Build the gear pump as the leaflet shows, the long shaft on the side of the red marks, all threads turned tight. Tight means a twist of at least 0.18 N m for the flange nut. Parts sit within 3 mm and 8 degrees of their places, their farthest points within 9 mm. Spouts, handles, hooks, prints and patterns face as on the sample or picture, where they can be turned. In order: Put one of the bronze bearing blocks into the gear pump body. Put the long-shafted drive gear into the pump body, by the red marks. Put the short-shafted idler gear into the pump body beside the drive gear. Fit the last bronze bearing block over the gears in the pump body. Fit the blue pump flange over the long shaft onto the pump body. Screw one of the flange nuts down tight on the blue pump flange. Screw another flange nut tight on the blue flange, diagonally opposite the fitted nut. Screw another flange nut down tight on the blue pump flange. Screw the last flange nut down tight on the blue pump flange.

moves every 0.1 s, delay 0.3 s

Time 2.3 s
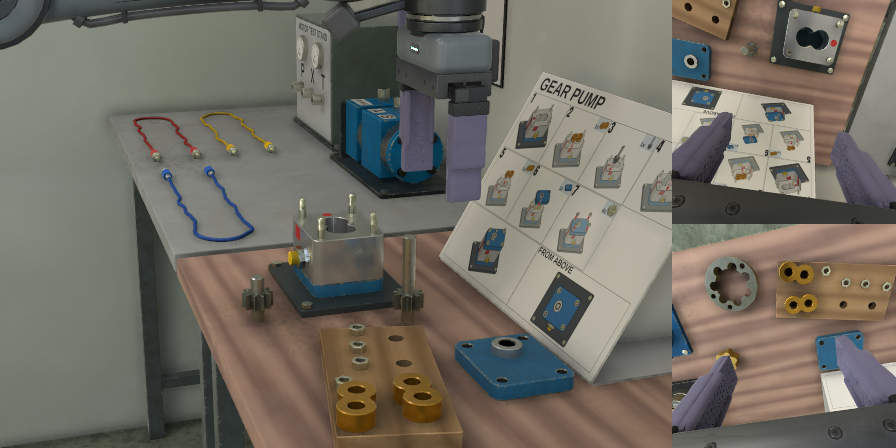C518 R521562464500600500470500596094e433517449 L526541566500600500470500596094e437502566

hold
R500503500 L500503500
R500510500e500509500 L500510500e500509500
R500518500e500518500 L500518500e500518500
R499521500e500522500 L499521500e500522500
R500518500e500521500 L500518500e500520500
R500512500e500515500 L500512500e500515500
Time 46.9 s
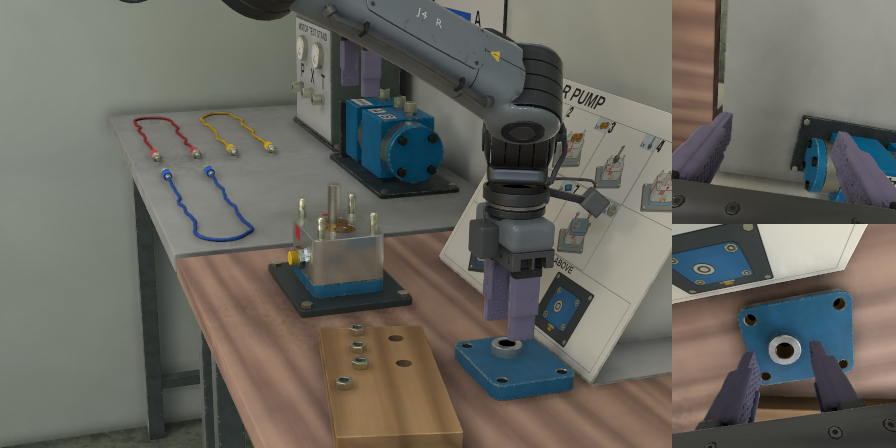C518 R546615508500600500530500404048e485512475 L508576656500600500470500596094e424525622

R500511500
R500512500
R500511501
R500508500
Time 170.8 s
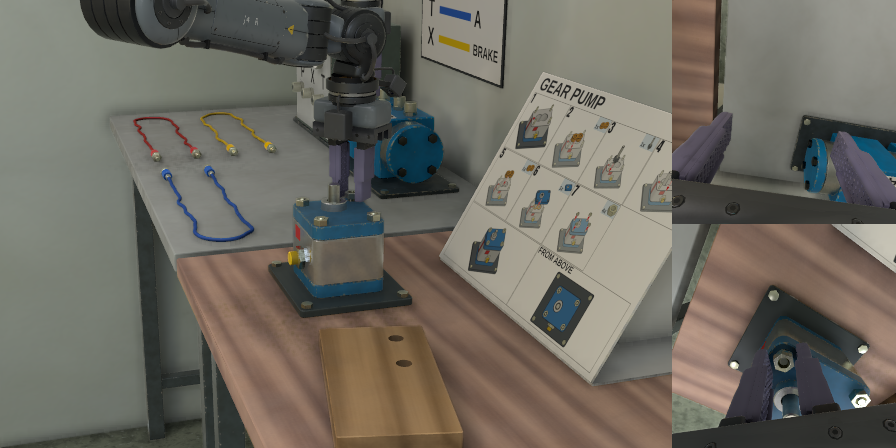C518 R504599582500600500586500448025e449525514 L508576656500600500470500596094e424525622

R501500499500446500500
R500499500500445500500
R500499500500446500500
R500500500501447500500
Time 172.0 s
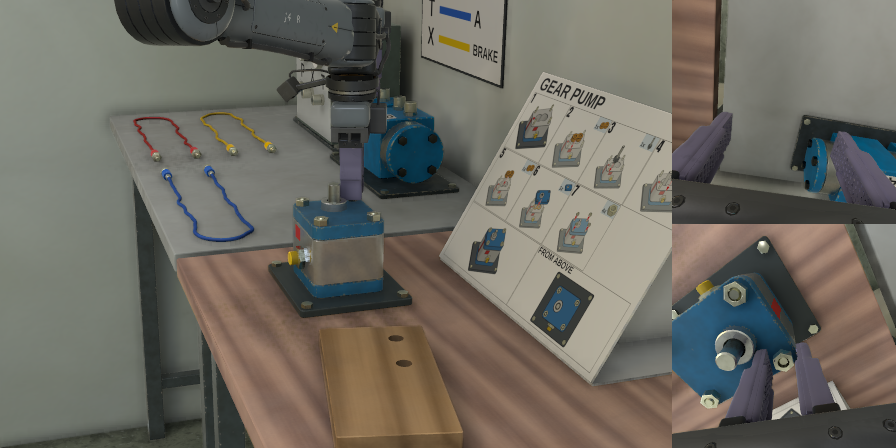C518 R504599582500600500498500600025e459525508 L508576656500600500470500596094e424525622

R500500500500447500500
R500500500500447501500
R499500500499446501500
R500499501500446500500
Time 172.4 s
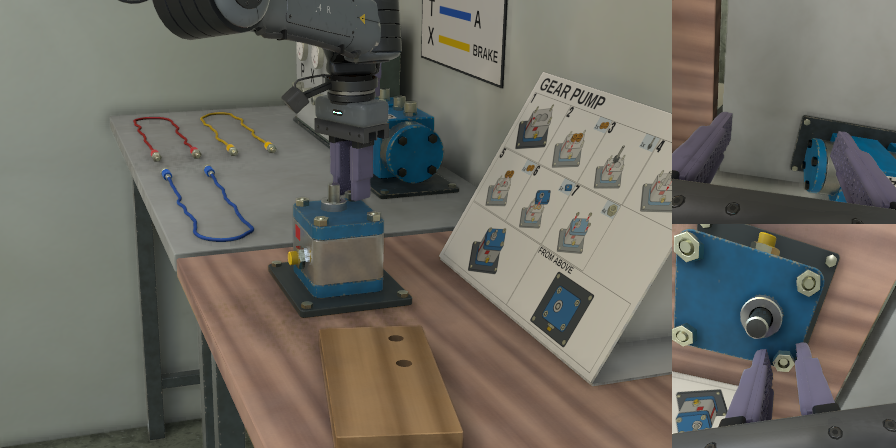C518 R504598582501600500424501565025e468523509 L508576656500600500470500596094e424525622

R501500500500446500500
R500500499500446501500
R500500500500447501500
R500500501500446500500
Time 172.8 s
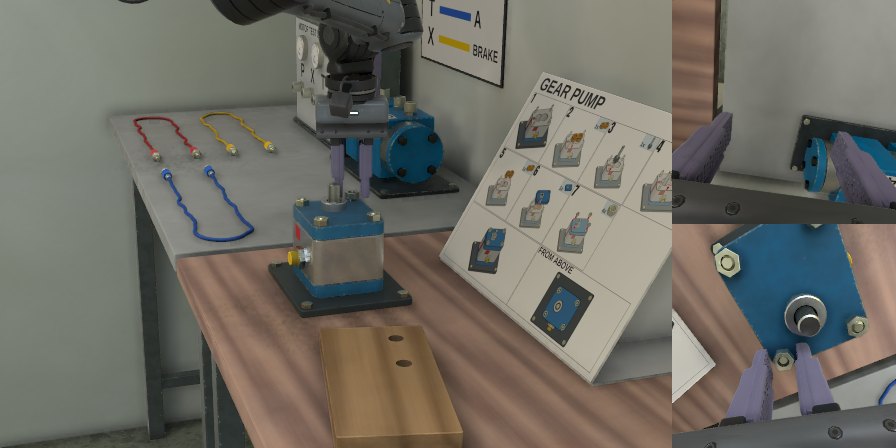C518 R504598582501600500401501487025e480518509 L508576656500600500470500596094e424525622

R500500500500446500500
R500500500500446500500
R500500500500446500500
R500499501500446500500
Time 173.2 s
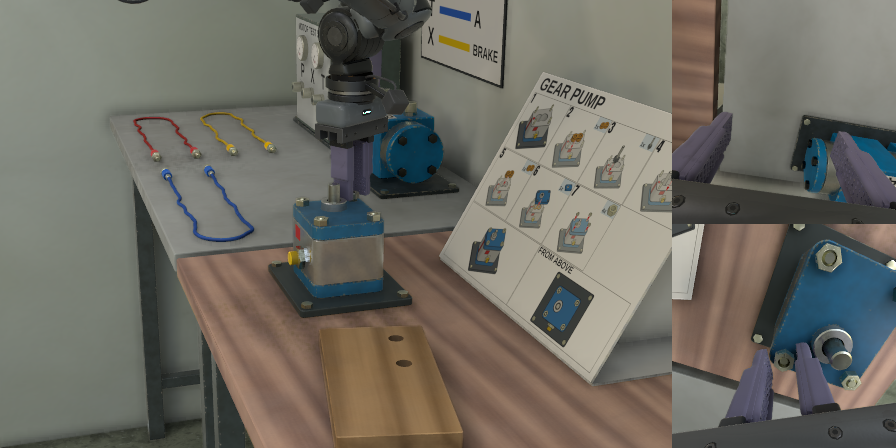C518 R504599582500600500443500418025e490512510 L508576656500600500470500596094e424525622

R500499501500446500500
R500500500500446500500
R500500500500446500500
R500500501500446500500
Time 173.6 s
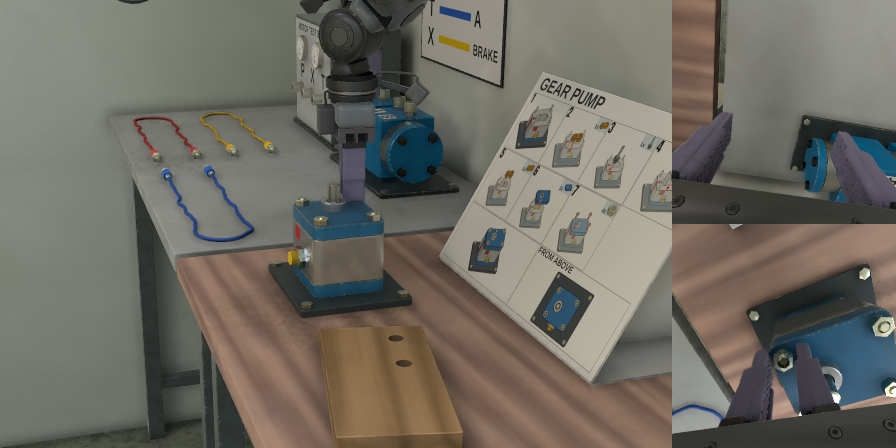C518 R504598582500600500522500402025e498505511 L508576656500600500470500596094e424525622

R500500500500446500500
R500500500500446501500
R500499500500446501500
R500499501500446500500
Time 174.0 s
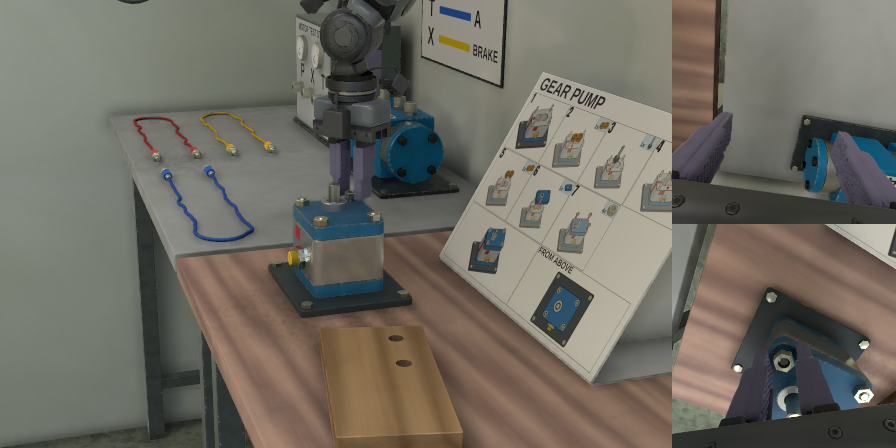C518 R504599582500600500587500451025e504498515 L508576656500600500470500596094e424525622

R499500500500445500500
R500500500500445500500
R501500500500446500500
R500500500500447500500
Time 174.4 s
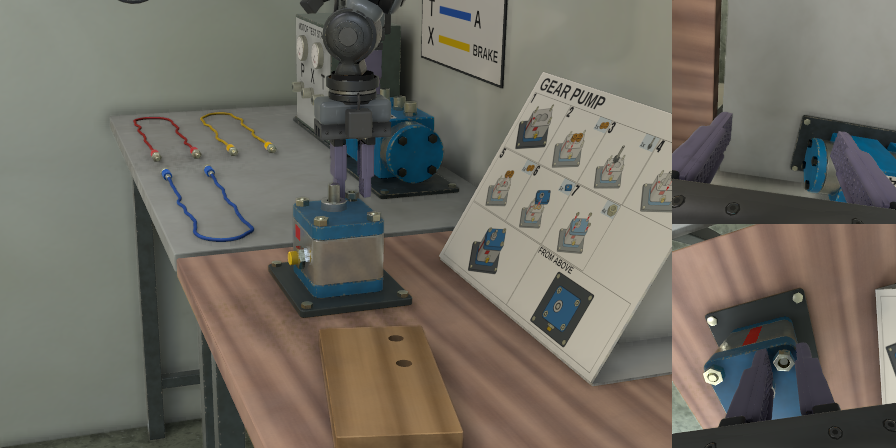C518 R504598582500600500595500532025e509491519 L508576656500600500470500596094e424525622

R499500500500452500500
R499500500500457500500
R500500500500466500500e502484514
R500499500500483500500
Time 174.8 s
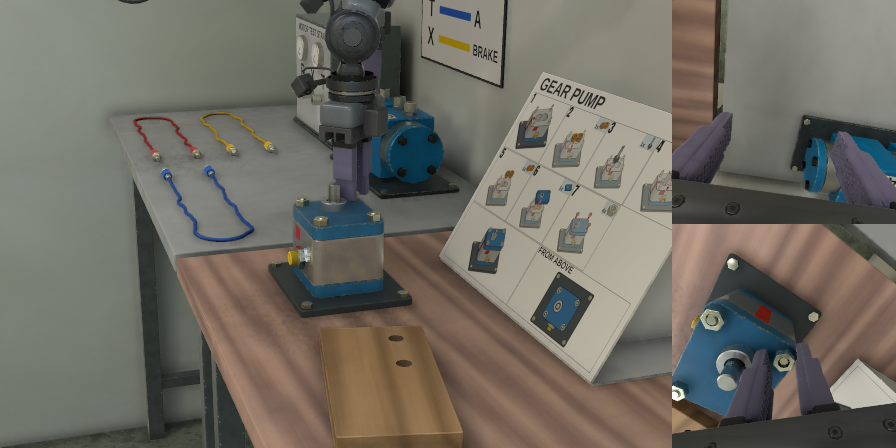C518 R504599582500600500541500591025e512483524 L508576656500600500470500596094e424525622

hold
hold
R500500500500500500475
hold
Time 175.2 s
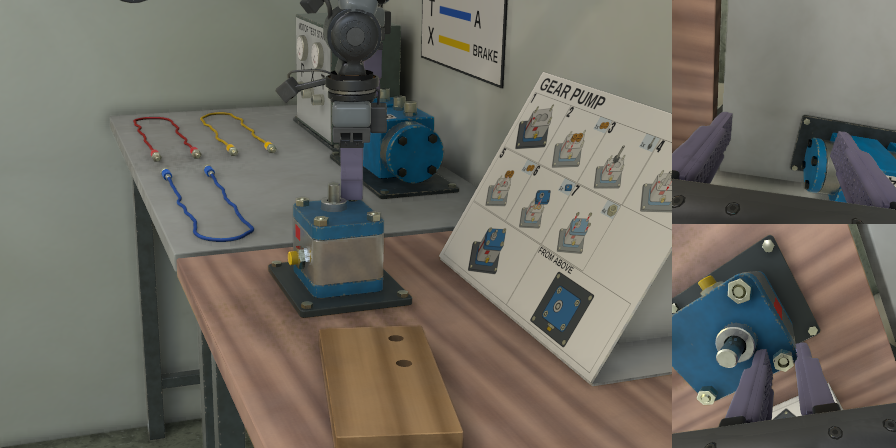C518 R504598582500600500502500600025e513477529 L508576656500600500470500596094e424525622

hold
hold
hold
hold
hold
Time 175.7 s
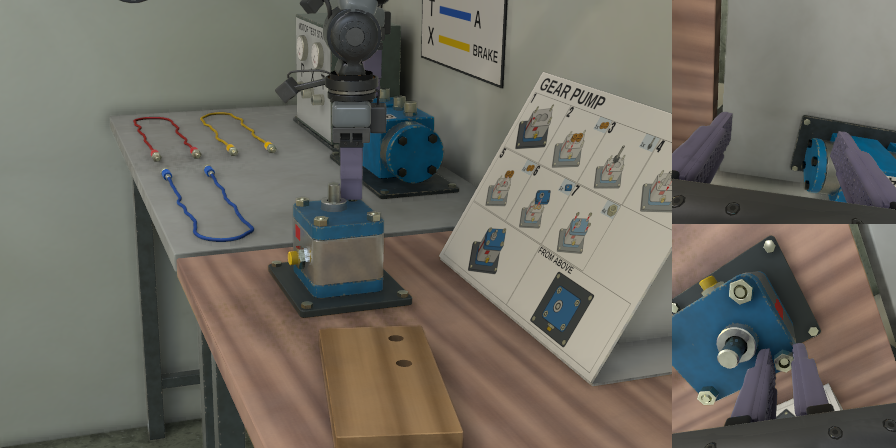C518 R504598582500600500502500600016e513477530 L508576656500600500470500596094e424525622

hold
R501500500500523500500
R501500500500547500500
R500500500500554500500
R500500500500554500500
R500500500500554500500
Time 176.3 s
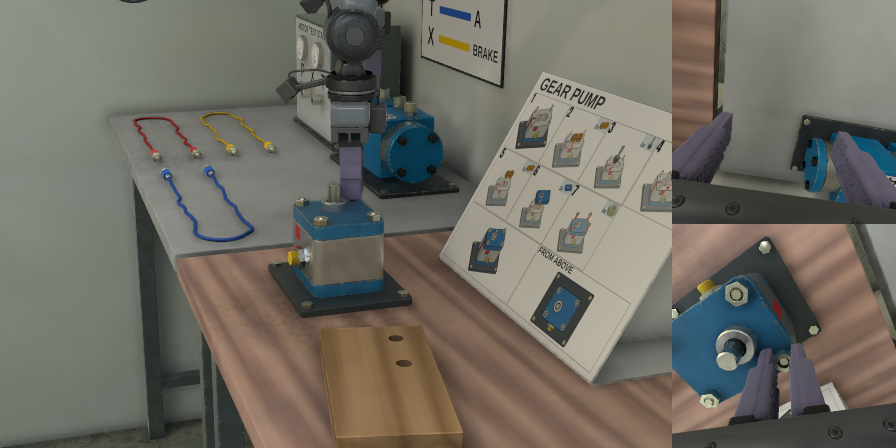C518 R504598582500600500516500599016e513478528 L508576656500600500470500596094e424525622

R500500500500555500500
R500500499500554500500
R500500499500554500500
R500500499500555500500
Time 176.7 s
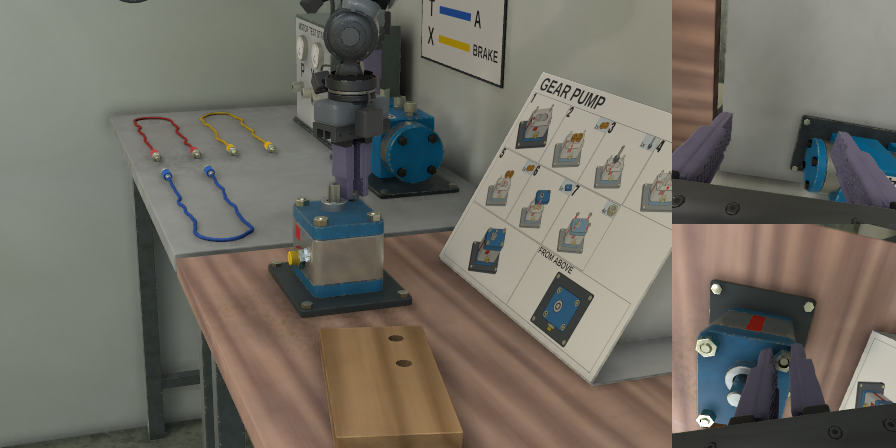C518 R504598582500600500584500554016e511486522 L508576656500600500470500596094e424525622

R500500499500554500500
R500500499500554500500
R500500499500554500500
R499500499500554500500
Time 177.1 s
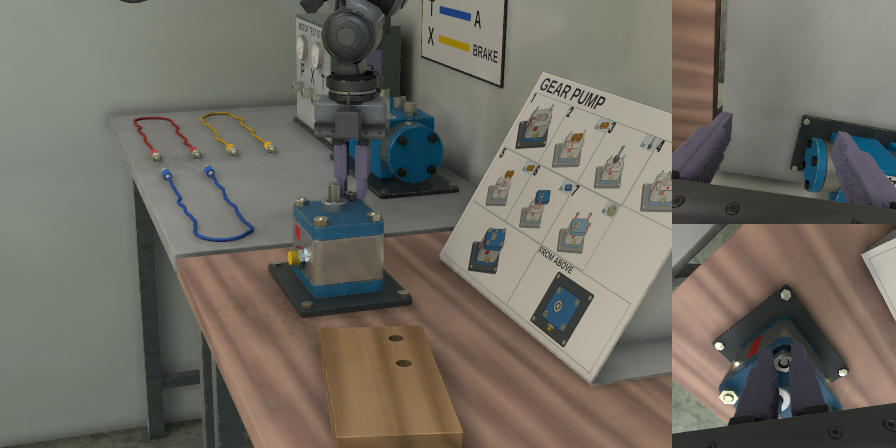C518 R504599582500600500596500473016e507493517 L508576656500600500470500596094e424525622

R499500500500554500500
R499500500500554500500
R499500500500555500500
R499500500500555500500
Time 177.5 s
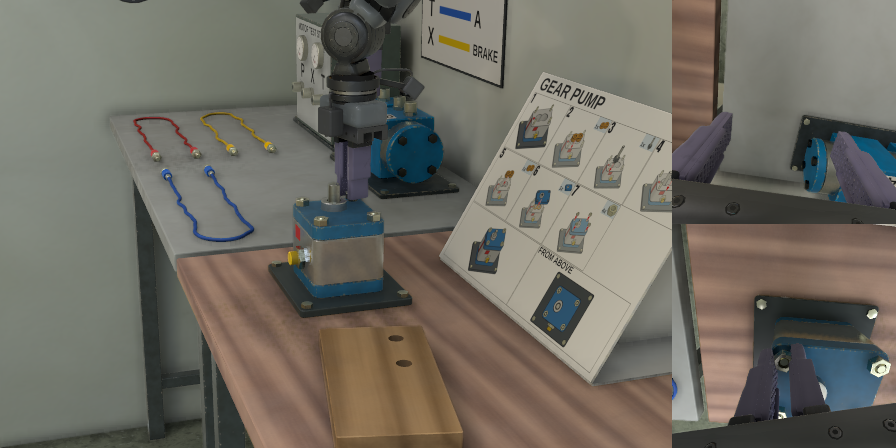C518 R504599582500600500545500411016e502500514 L508576656500600500470500596094e424525622

R499500500500554500500
R499500500500554500500
R499500500500554500500
R499500501500554500500
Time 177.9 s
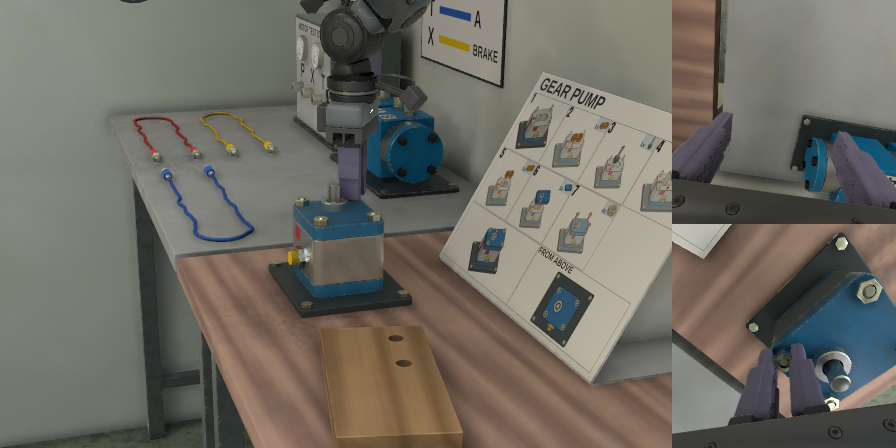C518 R504599582500600500463500407016e496507511 L508576656500600500470500596094e424525622

R500500501500554500500
R500500501500555500500
R500500501500555500500
R500500501500554500500
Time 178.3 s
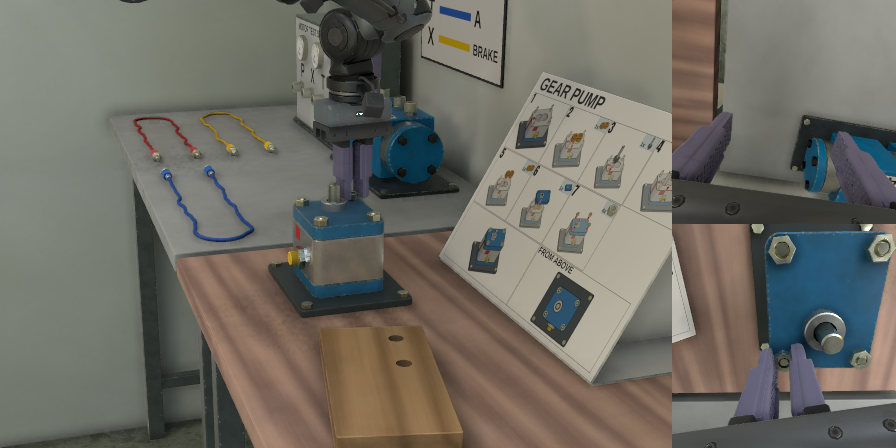C518 R504599582500600500407500464016e488513509 L508576656500600500470500596094e424525622

R500500501500554500500
R500500501500554500500
R500500501500554500500
R500500500500554500500
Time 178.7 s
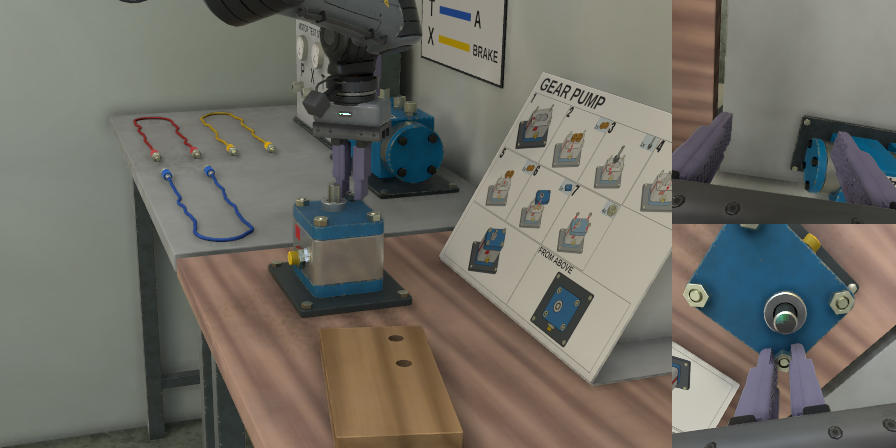C518 R504599582500600500411500546016e477519509 L508576656500600500470500596094e424525622

R501500500500554500500
R501500500500554500500
R501500500500554500500
R501500500500554500500
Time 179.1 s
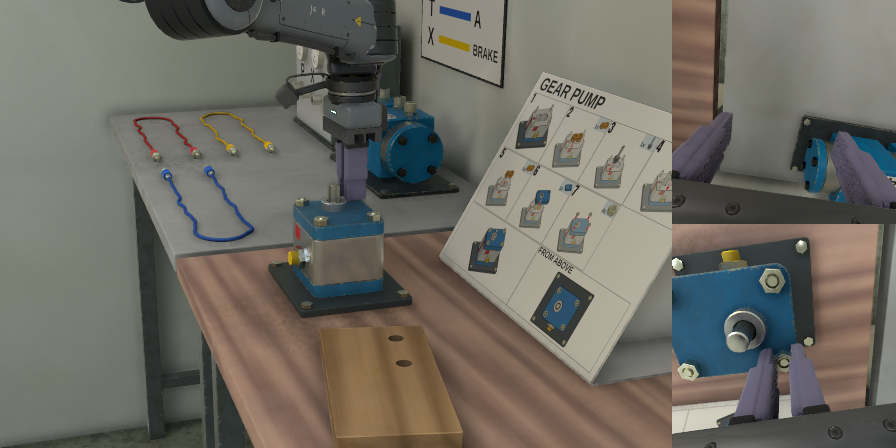C518 R504599582500600500475500597016e465523508 L508576656500600500470500596094e424525622

R501500500500554500500
R501500500500554500500
R500500499500554500500
R500500499500554500500
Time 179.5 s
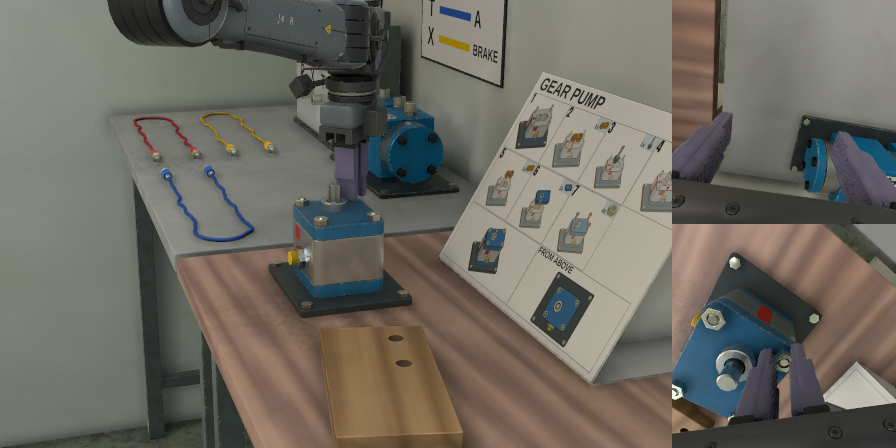C518 R504599582500600500555500583016e456525509 L508576656500600500470500596094e424525622

R500500499500553500500e494500505
R500500499500554500500
R500500499500550500510
R500500499500531500509e494499510
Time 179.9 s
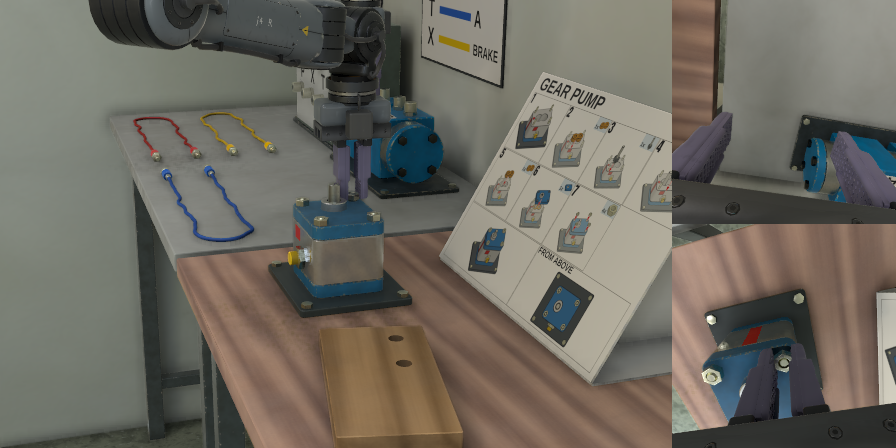C518 R504599582500600500599500515016e451526511 L508576656500600500470500596094e424525622

hold
hold
R500500501
hold
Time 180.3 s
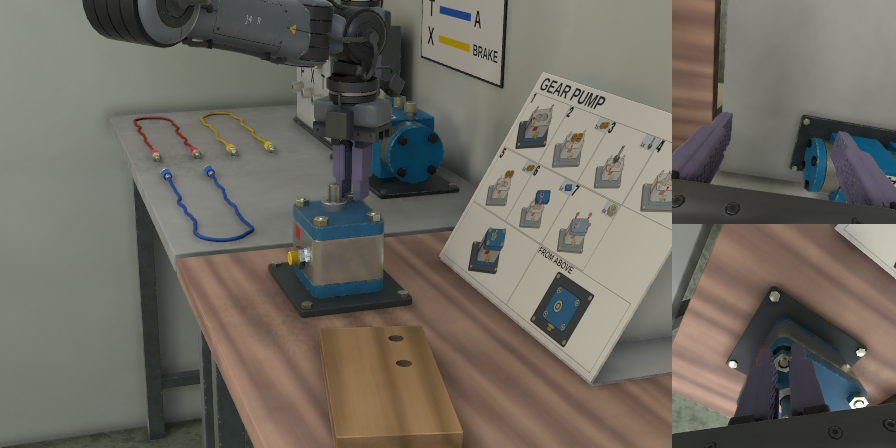C518 R504599582500600500586500449020e449525514 L508576656500600500470500596094e424525622

hold
hold
hold
hold
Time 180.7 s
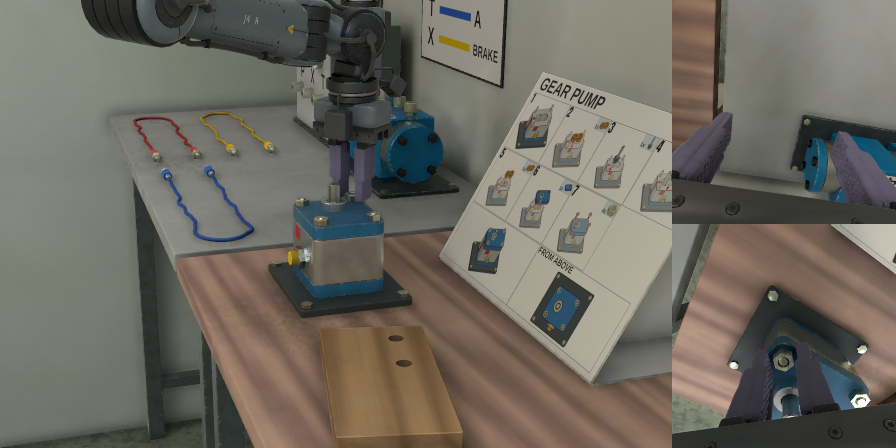C518 R504599582500600500586500448025e449525515 L508576656500600500470500596094e424525622

R500500500500477500500
R500500500500454500500
R501500499500446500500
R500500500500445500500
R500500500500446500500
R500500500500447501500
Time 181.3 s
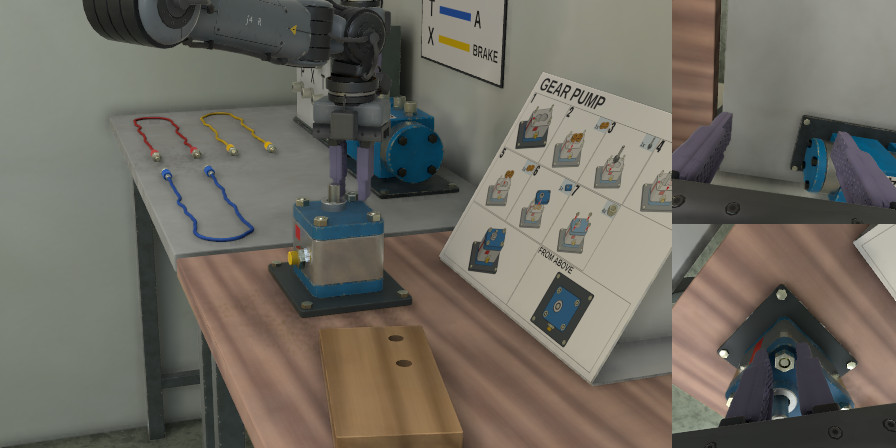C518 R504599582500600500598500480025e450526513 L508576656500600500470500596094e424525622

R500500500500447501500
R500500500501446501500e512498496
R500500500501446501500
R501500500500446500500
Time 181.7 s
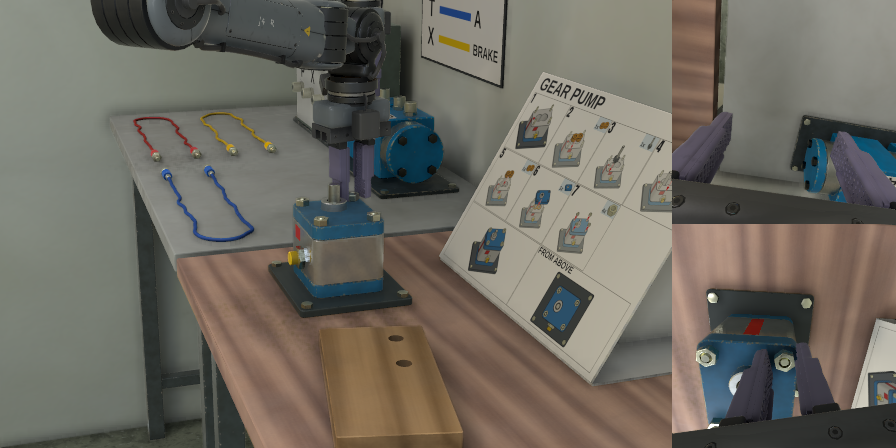C518 R504599582500600499580500560025e453526510 L508576656500600500470500596094e424525622

R500500500500446500500
R500500500500446500500
R500500500500446500500
R500500501500446501500
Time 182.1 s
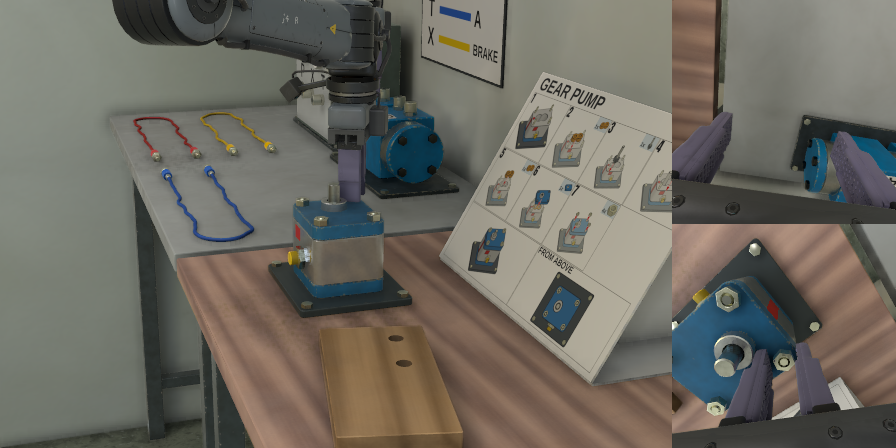C518 R504599582500600500509500600025e459525508 L508576656500600500470500596094e424525622

R500500500499446501500e527491503
R500499500500447500500
R500500500500447500500
R500501500500446500500
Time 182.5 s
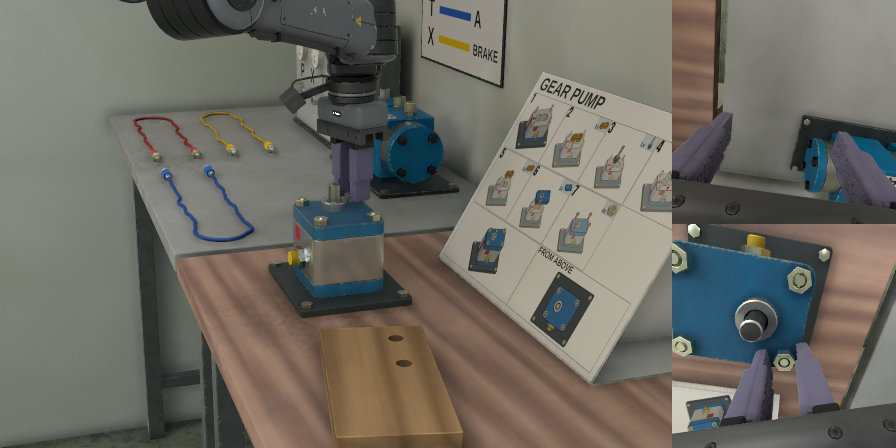C518 R504599582500600500431500573025e467523509 L508576656500600500470500596094e424525622

R500500500500446501500
R500499500499446501500
R500499500500446500500
R500500500500446500500
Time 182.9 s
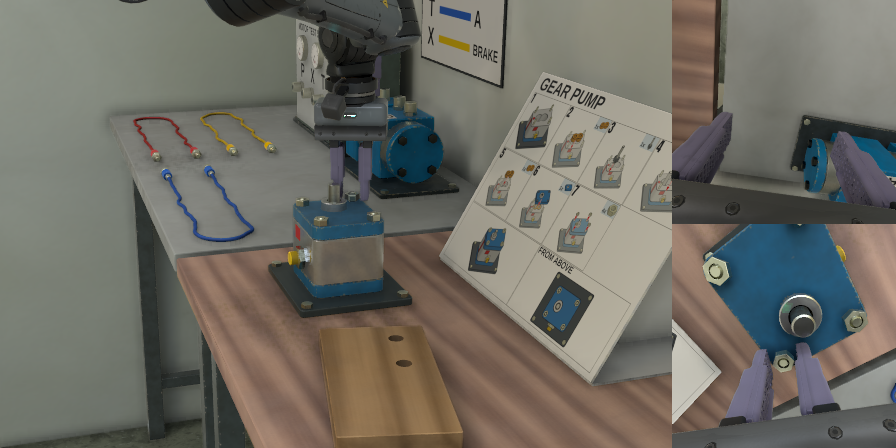C518 R504599582501600500400501498025e480517509 L508576656500600500470500596094e424525622

R500501500500446500500
R500500501500446500500
R500499500500446500500
R500499500500446500500
